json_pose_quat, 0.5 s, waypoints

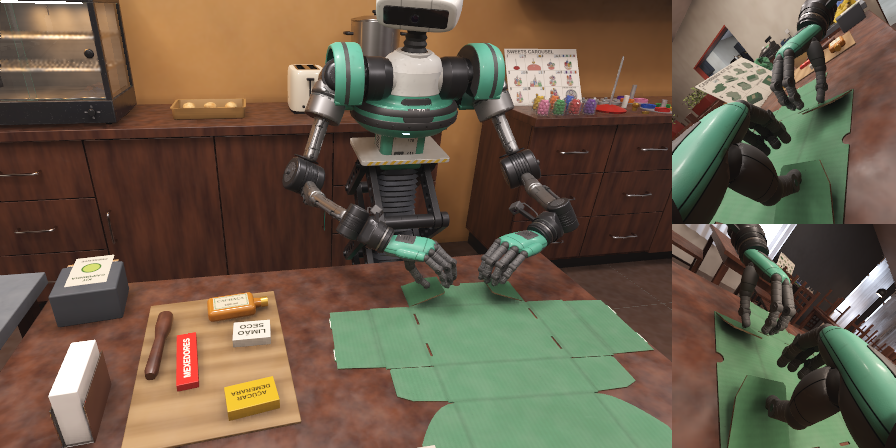R 560 -91 805, 24 44 -86, 42 75 50, 38, tips 15 23 124, 21 74 125, 4 77 125, -12 73 122, -28 76 109. L 568 37 804, 17 -47 -87, -31 81 -50, 35, tips 15 -25 123, 21 -74 125, 4 -75 125, -12 -73 122, -28 -75 110. Base. Camera 1320 -464 1331, -88 17 -44, 18 98 2
{"right": {"position": [0.560, -0.091, 0.805], "rotation": [0.062, 0.244, 0.934, 0.254], "gripper": 0.038, "thumb": [0.015, 0.023, 0.124], "index": [0.021, 0.074, 0.125], "middle": [0.004, 0.077, 0.125], "ring": [-0.012, 0.073, 0.122], "little": [-0.028, 0.076, 0.109]}, "left": {"position": [0.568, 0.037, 0.804], "rotation": [0.045, -0.173, 0.950, -0.256], "gripper": 0.035, "thumb": [0.015, -0.025, 0.123], "index": [0.021, -0.074, 0.125], "middle": [0.004, -0.075, 0.125], "ring": [-0.012, -0.073, 0.122], "little": [-0.028, -0.075, 0.110]}, "base": [0.000, 0.000, 0.000]}

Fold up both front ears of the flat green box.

{"right": {"position": [0.560, -0.091, 0.803], "rotation": [0.057, 0.224, 0.939, 0.255], "gripper": 0.023, "thumb": [0.015, 0.027, 0.123], "index": [0.021, 0.069, 0.125], "middle": [0.004, 0.072, 0.125], "ring": [-0.012, 0.071, 0.122], "little": [-0.028, 0.072, 0.109]}, "left": {"position": [0.568, 0.037, 0.802], "rotation": [0.043, -0.149, 0.954, -0.255], "gripper": 0.020, "thumb": [0.016, -0.033, 0.122], "index": [0.021, -0.068, 0.124], "middle": [0.004, -0.069, 0.125], "ring": [-0.012, -0.071, 0.122], "little": [-0.028, -0.073, 0.110]}}
